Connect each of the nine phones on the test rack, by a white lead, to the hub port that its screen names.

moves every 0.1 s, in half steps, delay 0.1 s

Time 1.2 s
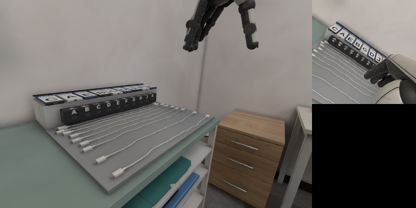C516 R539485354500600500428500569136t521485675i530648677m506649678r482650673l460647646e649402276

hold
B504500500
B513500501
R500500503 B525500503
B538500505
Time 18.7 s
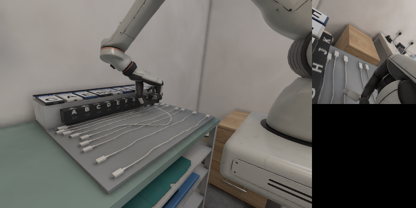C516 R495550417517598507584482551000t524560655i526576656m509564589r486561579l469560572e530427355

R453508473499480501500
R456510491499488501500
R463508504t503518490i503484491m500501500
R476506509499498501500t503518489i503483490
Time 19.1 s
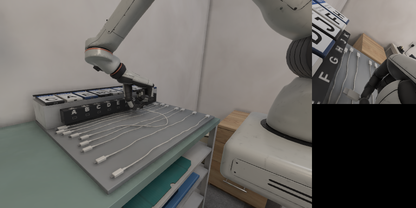C516 R485551413516598509576482562000t524560655i526576656m509564589r486561579l469560572e527429353

R486504508t503519488i503482489
Rt502518489i501483490
R501498501t501514492i500487493m500500499r500501499l500500499
Rt501509494i500491495m500500498
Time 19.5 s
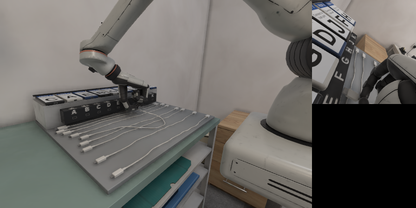C516 R481553414516598508576482563000t525560655i528576657m509564589r486561579l469560572e525432353

Rt500507496i500494497m500499500l501500500
Rt501506496m500499503r500499502l501499502
R500498500500500503500t501507496m500499504r500498503l501499503
R499498501494500505500t501508496i501493496
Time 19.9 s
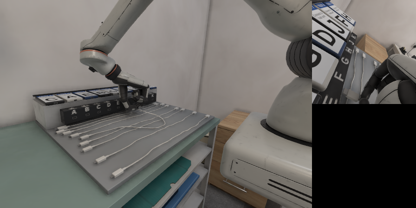C516 R481552414516598508576483563000t524560655i527576657m509563590r486561580l469559572e525432353

R496496504491500508500
R496494504490500510500t501509495i501492496
R494496503490500510500t502510495m500500499r499501499l501500500
R494498503i502491495r499501498l501500499
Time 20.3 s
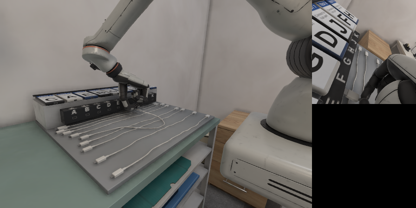C516 R479552414511599503577490563000t524560655i526576657m509563591r486560582l469559574e527430354

R494498505m500501498
R496498507l500501499
R496498507499498501500
R498498507497492503500r500501499
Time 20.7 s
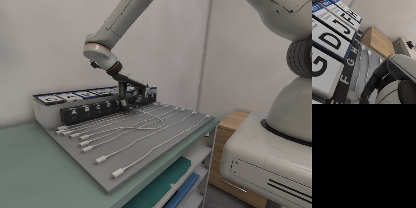C516 R477552415508600501577493563000t524560656i527576657m509564590r485561580l469559573e527431355

R501498510498488504500
R498498513498490504500t502511493i502490494
R493496512498494504500t502513492i502488493
R487496512t502515491i502486492
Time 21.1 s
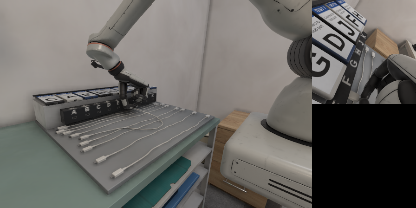C516 R477553417507600499573496569000t524560656i527577657m509564589r486561580l469560573e529429356

R485494514
R484496515t504516491i503485491r500499500
R481494515t505517490i504484490m500499501l501499501
Ri504483490r500499501
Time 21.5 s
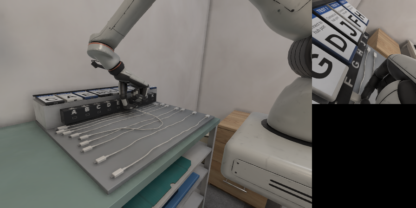C516 R477553417506600498573497569000t521560656i526577658m509564589r486561580l469560573e528430356

Rt506518489i504482489
hold
Rt506519488i504481488
R485494514
R488494511t507520487i505480487m500501500r500501499l500501499
